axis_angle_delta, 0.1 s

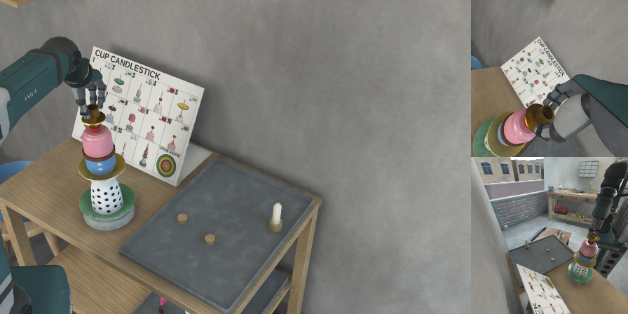R 197 467 352, 1 0 -100, 30 95 0, 36, tips 16 21 124, 24 72 125, 6 73 125. Base. Camera 422 -650 1121, 8 76 -64, 100 -9 3

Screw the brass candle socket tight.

position: -0.3 0.1 0.0; rotation: -0.12 -0.57 0.81 17.2; gripper: 3.7; thumb: 0.0 0.0 0.0; index: 0.0 0.0 0.0; middle: 0.0 -0.1 0.0
base: 0.0 0.0 0.0
